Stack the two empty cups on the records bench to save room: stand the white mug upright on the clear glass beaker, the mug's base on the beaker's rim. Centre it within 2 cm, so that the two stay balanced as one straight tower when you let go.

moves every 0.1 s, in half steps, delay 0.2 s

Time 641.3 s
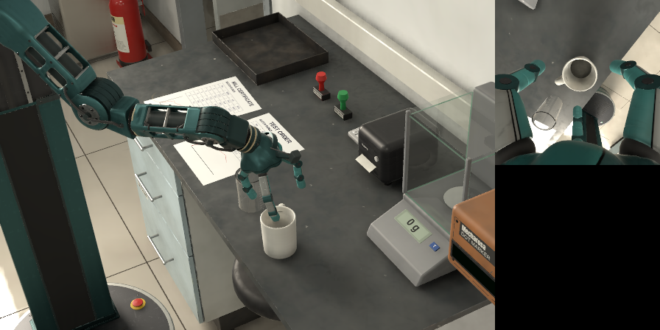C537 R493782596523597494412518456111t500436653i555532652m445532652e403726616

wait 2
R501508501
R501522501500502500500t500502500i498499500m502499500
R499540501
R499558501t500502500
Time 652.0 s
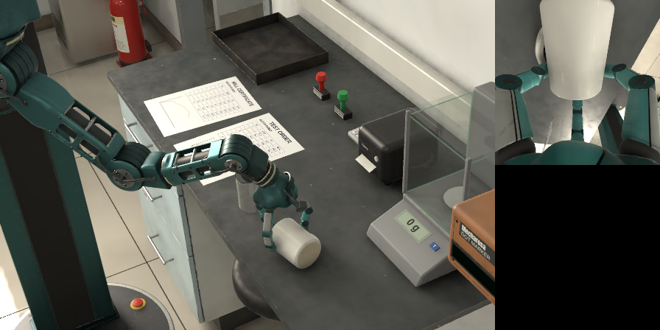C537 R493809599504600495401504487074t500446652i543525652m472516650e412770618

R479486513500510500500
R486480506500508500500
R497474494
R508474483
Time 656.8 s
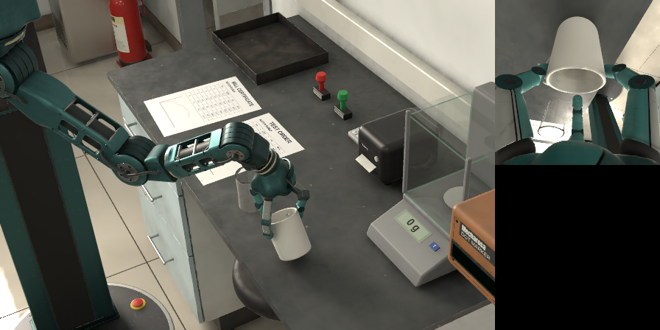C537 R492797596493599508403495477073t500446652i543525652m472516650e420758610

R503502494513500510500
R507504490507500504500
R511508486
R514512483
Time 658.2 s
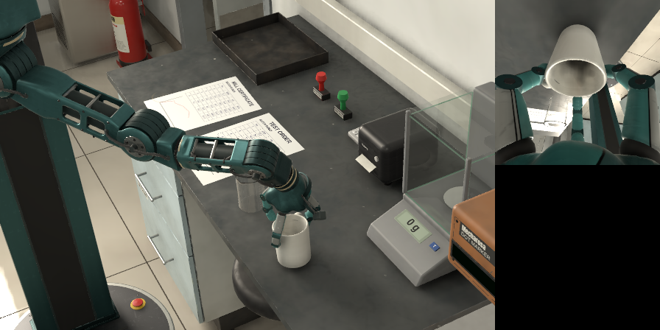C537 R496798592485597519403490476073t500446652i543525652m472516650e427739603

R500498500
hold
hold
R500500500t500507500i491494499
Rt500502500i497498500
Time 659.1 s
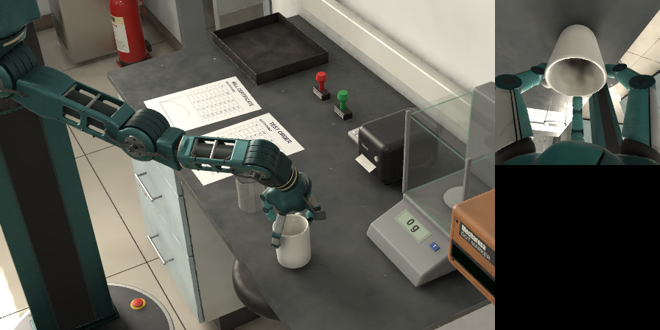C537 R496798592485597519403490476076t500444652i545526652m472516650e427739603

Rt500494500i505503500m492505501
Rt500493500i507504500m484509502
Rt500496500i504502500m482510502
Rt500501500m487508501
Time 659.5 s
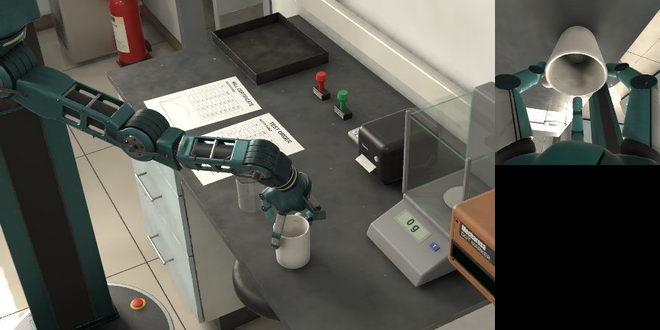C537 R496798592485597519403490476090t500439652i549528652m463521651e427739603

Rt500503500
Rt500504500m497502500
R501502499499500499500t500499500i502501500m496502500
R506508494491498494500t500495500i505503500m494504500
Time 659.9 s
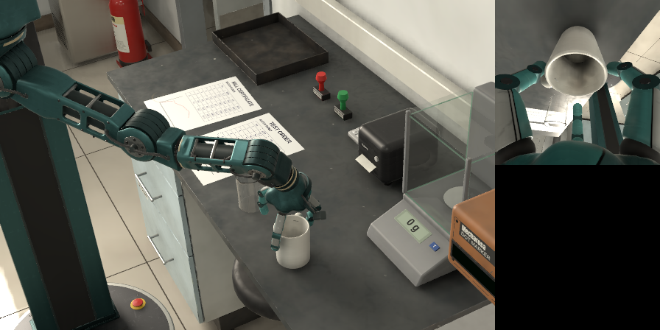C537 R496798592485597519403490476100t500441652i551529652m451529652e427739603

R511514489486494489500
R515516484480492483500
R518512481480492480500
R517508486484494485500
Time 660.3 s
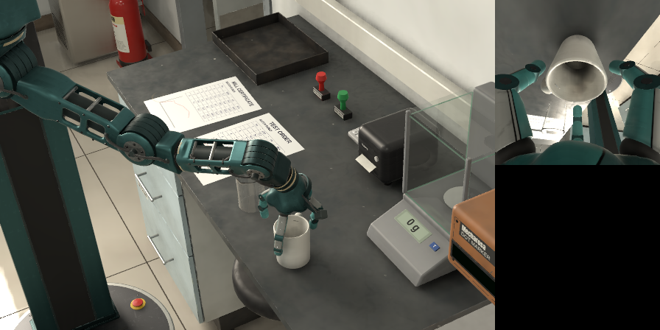C537 R498801590492599509404495474111t500436652i555532652m445532652e425745605

R511504489489496489500
R506502494
hold
hold
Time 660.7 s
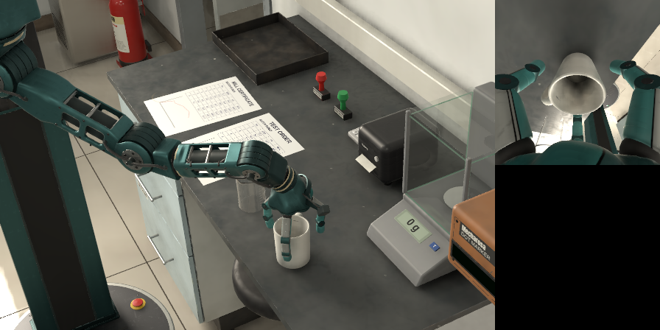C537 R501802587500600501404501471111t500436652i555532652m445532652e423750606

R497504500497500497500t500506500i497498500m503498500
R497506500497500494500t500509500i493496500m507496500
R497506503498500493500t500513500i489494500m511494500
R499502501i489494500m511494500
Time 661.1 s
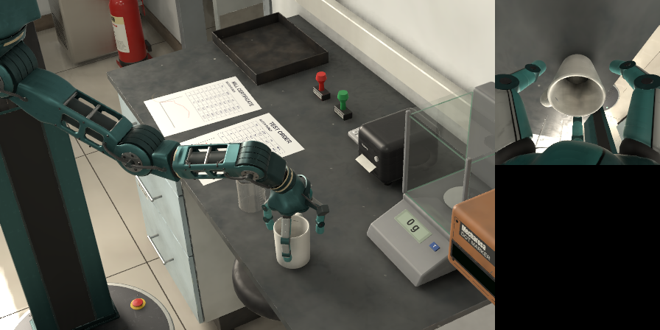C537 R501803587502600499404502471103t500441652i553530652m447530652e422753607

R497502500i489494500m511494500
R497502500499500499500t500503500i489494500m510494500
Rt500505500i495497500m505497500
Rt500510500i496498500m499500500
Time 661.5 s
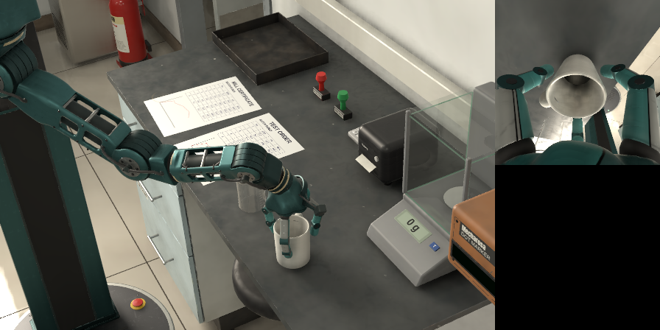C537 R500803587505600499404504471078t500450652i539523652m460523652e420755607

Rt500502500m504498500
Rt500506498i488493497m513493497
Rt500512497i480489494m522488494
Rt500515497i478487493m523487493
R500498500
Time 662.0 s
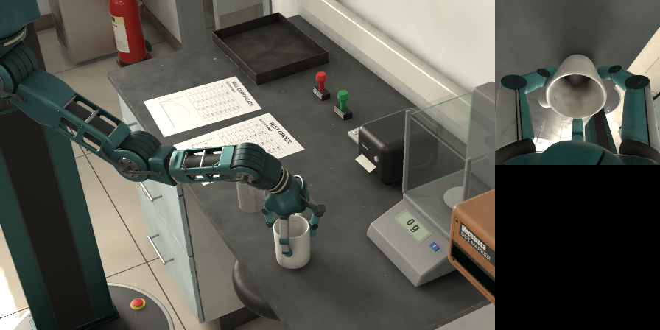C537 R500803587505600498405504471072t500455652i537521652m461522652e420756608

R500488500
R501472501
R500448506i479488494
R494428511501496499500
R486418526500494500500
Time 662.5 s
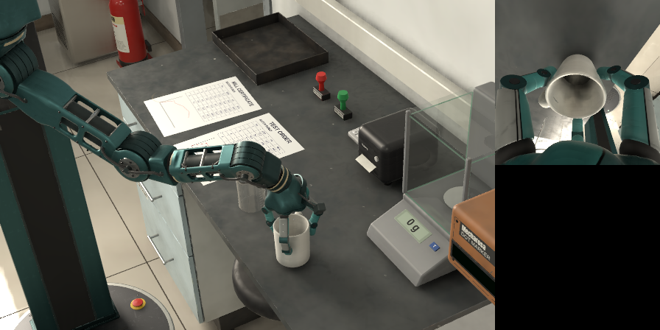C537 R501800587505600498404504471071t500455652i537521652m461522652e421755608

R481416540500494500500
R475424557500494500500
R471432567500494500500
R466446575501494501500
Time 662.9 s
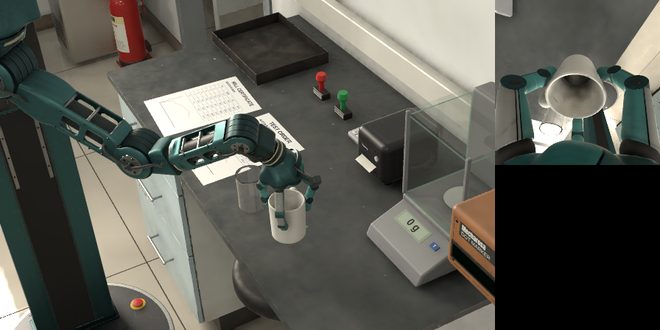C537 R498783594506600499406505467071t500455652i537521652m461522652e422755610

R464454583501492501500i478489493
R462468588500492503500i478489493
R460478590500494503500i478489494
R459490591501494501500i478489494
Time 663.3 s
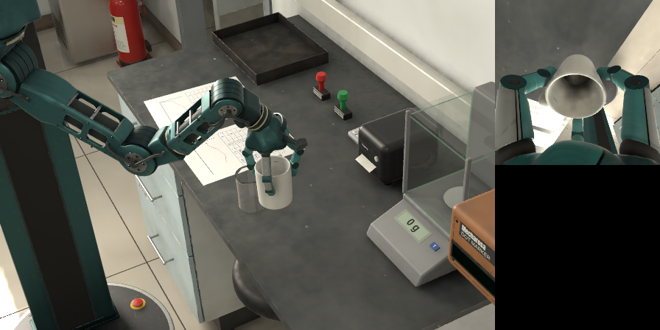C537 R491772610506600499408505462071t500455652i537521652m461522652e422759618

R460496590501494501500i478489493
R464502580501494501500i478489493
R470504565501496501500i478489493
R478506548501496501500i478490493
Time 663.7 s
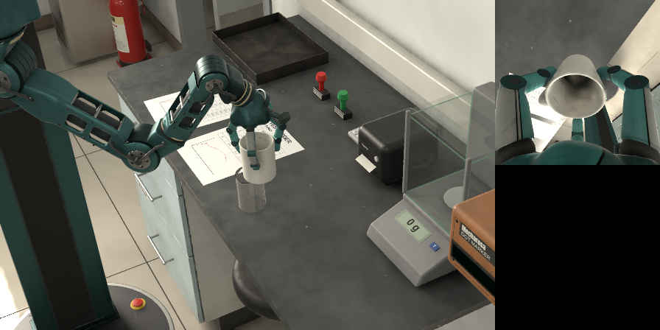C537 R482771628506600499409505458071t500455652i537521652m461522652e419764628

R486506531i478490493
R493504513i478490493
Ri478490494m523488494
R500498500i478490494m523488494
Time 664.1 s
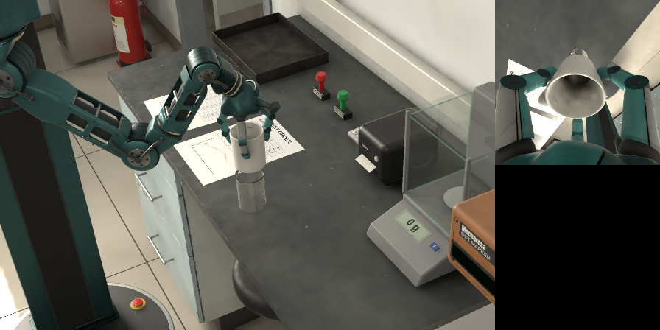C537 R478772638505600500410505456071t500455652i537521652m461522652e418767632

Ri478490493m523488493
R499500501i478490493m523488493
R499508499i478490493m523488493
R499516499i478490493m523488493
R499522499i478490493m523488493
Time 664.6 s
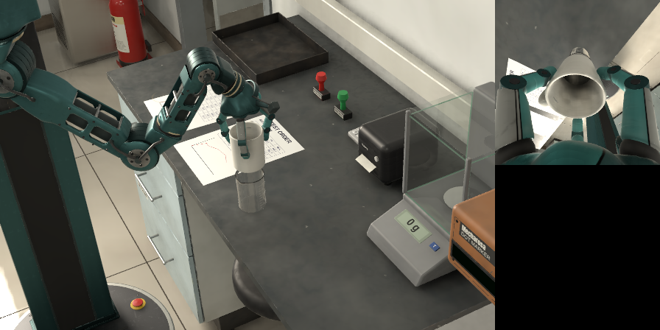C537 R478773638505600500410505456071t500455652i537521652m462522652e417767632

R499522499i478490493m523488493
R499520499i478490493m523488493
R499516499i478490493m523488493
R499510501i478491493m523488493
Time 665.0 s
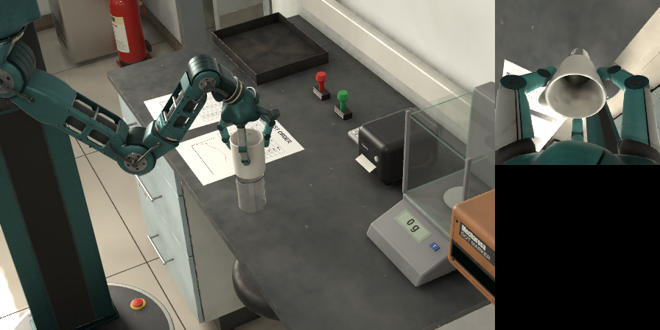C537 R478778637505600500410505456071t500455652i537521652m462522652e415770632

R500504500i478491493m523488493
Ri478491494m523488494
R500502500i478491494m523488494
Ri478491494m523488494
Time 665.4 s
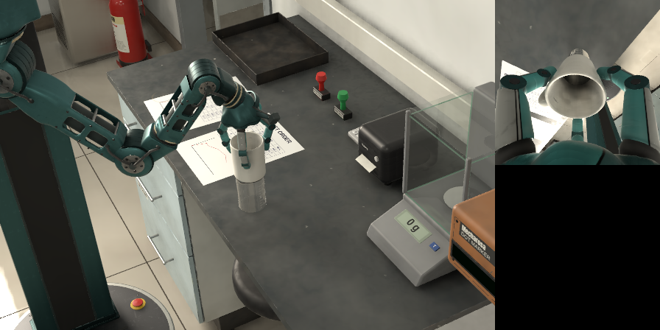C537 R478780637505600500410505456071t500455652i537521652m462522652e414771632

Ri478491494m523488494
R500498500i477491494m523488494
Ri477491494m523489494
Ri477491493m523489493
Ri477491493m523489493
Ri477491493m523489493
Ri477491493m523489493
Ri477491493m523489493
Ri477491493m523489493
Rt500513497i479491494m522489494
Rt500506499i489496498m511495498
Rt500499500i500500501m500500501
Ri501500500m499500500
Rt500499500i501501500m499501500
Rt500498500i501501499m499501499
Rt500497500i502501500m498501500
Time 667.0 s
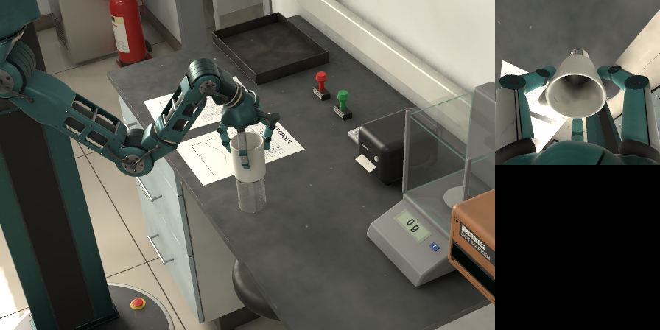C537 R478779637505600500410505456076t500453652i539522652m459524653e414771632

Rt500497500i503502500m497501500
Rt500499500i504502500
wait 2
R500496500t500494500i506503500m495503500
R500488500t500489500i510506500m490506500
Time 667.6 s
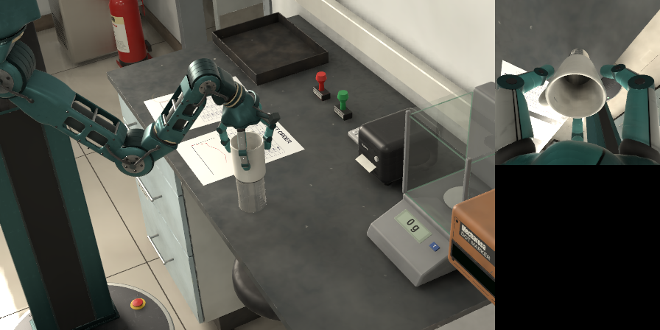C537 R478779637505600500410505456083t500450652i543525652m457525652e414771632

R500464500t500485500i513508500m487508500
R499440501
R497418500499500496500
R497406500498500487500
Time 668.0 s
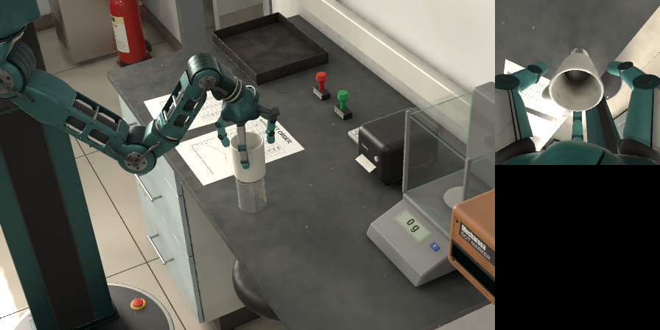C537 R478770638506600500410505456113t500435652i556532652m444532653e417767632

R497404500501500482500
R497410500501500479500
R499426499501500482500
R501448499500500486500
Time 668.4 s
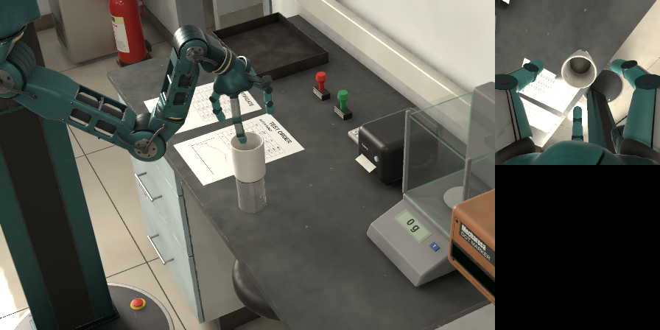C537 R478753638518598500411516456115t500434652i557533652m443533653e424758631

R503472500500500492500
hold
hold
R500500500
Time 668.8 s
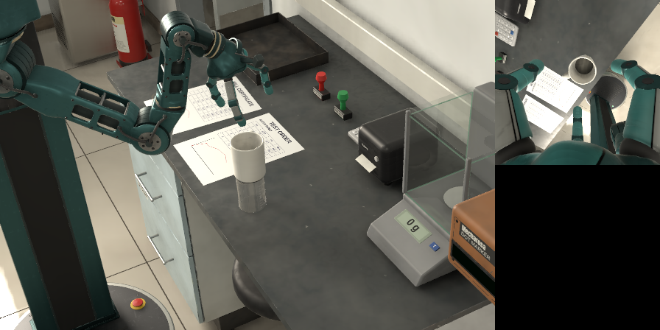C537 R478745637525597500413522456115t500434652i557533652m443533653e426755631

hold
hold
hold
hold
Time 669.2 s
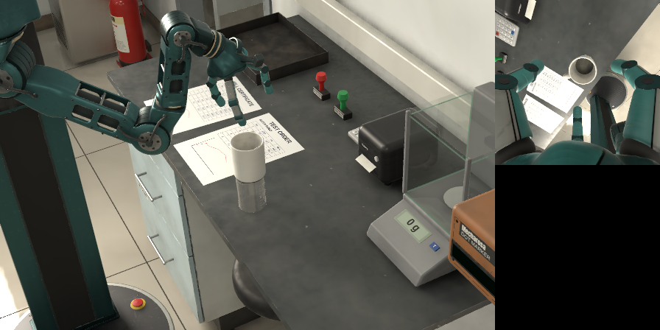C537 R478745637525597500413522456115t500434652i557533652m443533653e426755631

hold
hold
hold
hold
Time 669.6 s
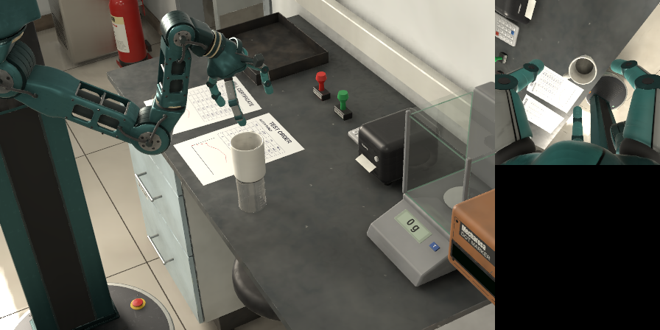C537 R478745637525597500413522456115t500434652i557533652m443533653e426755631

done
